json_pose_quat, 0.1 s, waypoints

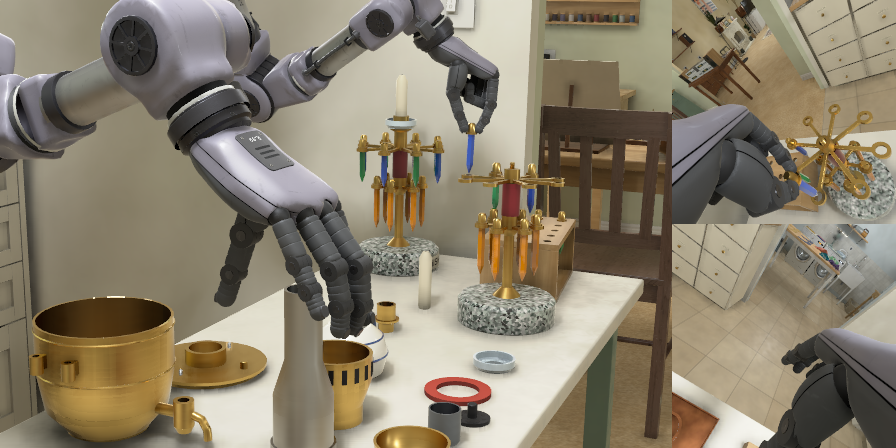R 600 -440 270, 0 0 -100, 100 0 0, 96, tips 15 -12 123, 26 105 124, 5 106 125, -16 106 122, -40 102 103. L 426 418 304, 0 0 -100, -80 -59 0, 0, tips 15 -35 124, 21 -56 125, 5 -45 63, -12 -43 56, -28 -40 51. Base. Camera 989 -1107 506, -45 86 -22, 88 47 1
{"right": {"position": [0.600, -0.440, 0.270], "rotation": [0.000, 0.707, 0.707, 0.000], "gripper": 0.096, "thumb": [0.015, -0.012, 0.123], "index": [0.026, 0.105, 0.124], "middle": [0.005, 0.106, 0.125], "ring": [-0.016, 0.106, 0.122], "little": [-0.040, 0.102, 0.103]}, "left": {"position": [0.426, 0.418, 0.304], "rotation": [0.000, 0.893, -0.450, -0.001], "gripper": 0.000, "thumb": [0.015, -0.035, 0.124], "index": [0.021, -0.056, 0.125], "middle": [0.005, -0.045, 0.063], "ring": [-0.012, -0.043, 0.056], "little": [-0.028, -0.040, 0.051]}, "base": [0.000, 0.000, 0.000]}

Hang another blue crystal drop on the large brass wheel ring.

{"left": {"position": [0.426, 0.417, 0.267], "rotation": [-0.002, 0.893, -0.450, 0.002], "gripper": 0.001, "thumb": [0.019, -0.049, 0.120], "index": [0.020, -0.044, 0.120], "ring": [-0.012, -0.042, 0.056], "little": [-0.027, -0.040, 0.051]}}
